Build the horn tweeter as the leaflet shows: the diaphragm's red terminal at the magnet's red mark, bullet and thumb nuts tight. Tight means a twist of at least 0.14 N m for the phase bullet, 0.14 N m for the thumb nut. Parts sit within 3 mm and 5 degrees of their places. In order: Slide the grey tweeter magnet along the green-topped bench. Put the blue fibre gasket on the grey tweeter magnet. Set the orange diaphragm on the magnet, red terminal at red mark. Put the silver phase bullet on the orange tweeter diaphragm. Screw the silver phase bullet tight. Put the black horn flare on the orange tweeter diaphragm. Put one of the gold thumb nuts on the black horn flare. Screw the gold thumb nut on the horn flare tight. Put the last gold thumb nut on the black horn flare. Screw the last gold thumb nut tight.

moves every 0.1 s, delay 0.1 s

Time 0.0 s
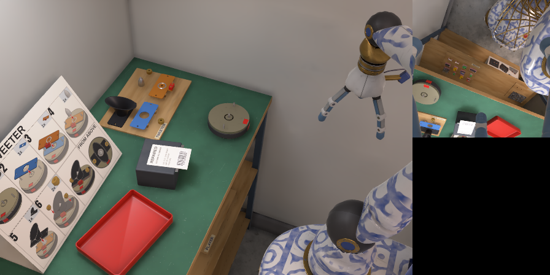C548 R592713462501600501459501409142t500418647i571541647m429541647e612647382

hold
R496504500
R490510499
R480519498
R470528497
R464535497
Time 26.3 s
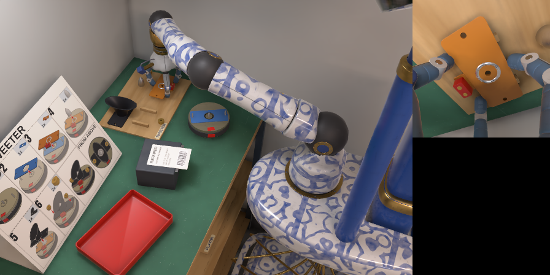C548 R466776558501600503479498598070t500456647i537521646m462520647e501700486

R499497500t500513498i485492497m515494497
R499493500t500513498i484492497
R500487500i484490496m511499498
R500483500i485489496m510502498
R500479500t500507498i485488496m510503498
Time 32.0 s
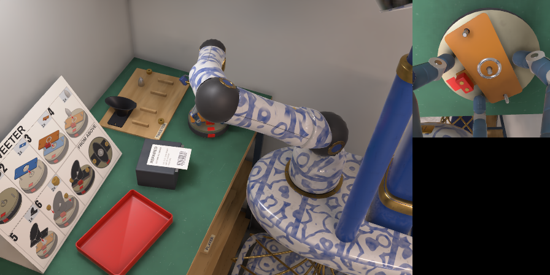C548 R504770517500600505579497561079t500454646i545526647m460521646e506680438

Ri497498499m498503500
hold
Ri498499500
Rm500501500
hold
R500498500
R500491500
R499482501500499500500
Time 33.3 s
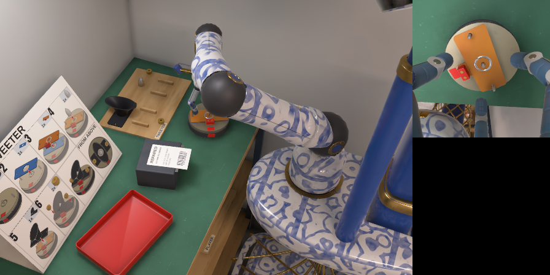C548 R498757521499600506563496578071t500457647i538522646m462522646e509675442

R471491524501465501500t500511500i490494500m510494500e499495526
R471492524502465501500t500506500i496498500m504498500e499497527
R471494525502465501500t500504500i496498500m504498500e499500527
R470496525503465501500e498502527
R471497525503465501500t500505498i494496498m506496498e497504527
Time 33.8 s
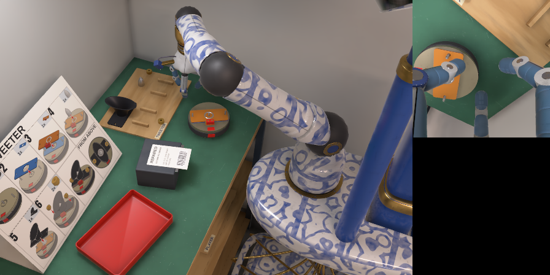C548 R483753534497600506504494600047t500470647i528516646m472516646e508675456

R471498524503465501500t500501500i500499500m500499500
R471500524503465501500t500504499i495497499m505497499
R471501525503466501500t500498501i500500501m499500501
R471502525503466500500
R471503525504465500500e496518530
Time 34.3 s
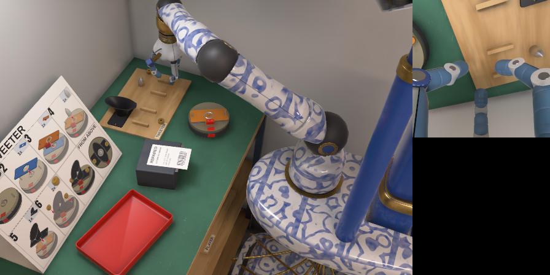C548 R466753548494600508439490579040t500472646i524514646m475514646e507680473

R470504525504465501500e497520531
R471506524504465501500m500501500e498522533
R471507525504466501500
R472510524504467500500
R475514522504470500500
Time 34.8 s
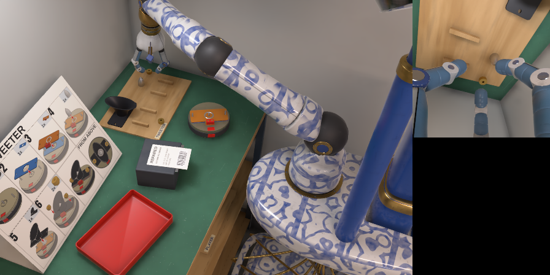C548 R451755559491599509406488533042t500471647i525514646m475515646e506693492

R483518515503480501500
R491519508502490501500
R496513503501496501500
hold
hold
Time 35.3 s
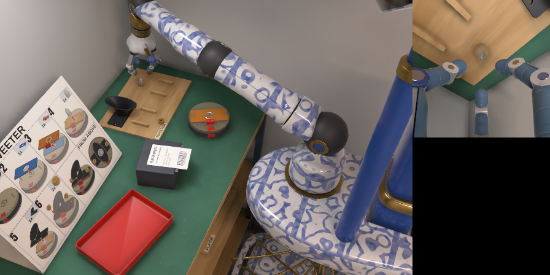C548 R445763564489599509401488507042t500471647i525514646m475515646e507702499

hold
R499509498t500503500i498499500m502499500
R499518497t500503499i497499499m503498499
R498524497t500506498i492496498m507496498
R499524498t500501500i500501500m499500500
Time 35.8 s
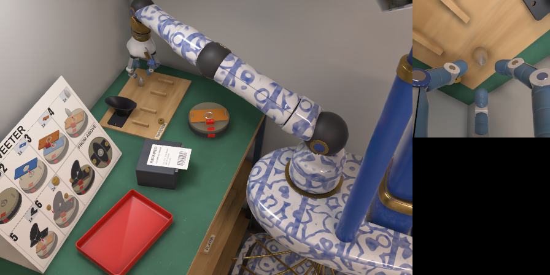C548 R445768564489599509401488507037t500474646i523513646m477514646e506703497

R500521499t500503499i497498499m503498499
R500516499t500499501i502501501m499501501
R500508500t500502499i496497499m504498499
Rt500506498i492495497m508495497
Rt500499501i502501501m499500501
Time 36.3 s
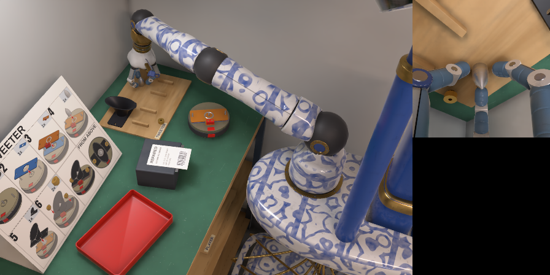C548 R444776563489599510401488507030t500476645i519511645m480512645e505705497

Rt500499502i501501502m498501502
R500500500t500503502i498499503m501499503
Rt500510501i492496501m508496501
Rt500504498i496497498m505497498
Rt500502499i498499499m502499499
